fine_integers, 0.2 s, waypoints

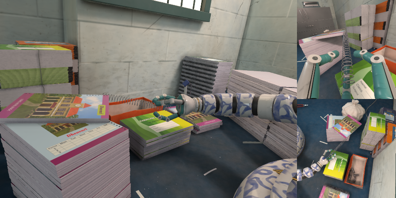R 661 7 209, 46 89 -5, 68 -38 -63, 43, tips 0 -30 147, 26 14 146, -25 15 147. Camera 140 490 480, 73 -61 -33, -61 -78 9
66064,659,20884,-16890,-3541,-10342,4329,0,-3006,14682,2563,1432,14608,-2549,1488,14661

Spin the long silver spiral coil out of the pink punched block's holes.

66071,683,20878,-16502,1320,-6107,4388,0,-3081,14633,2561,1414,14564,-2632,1462,14623
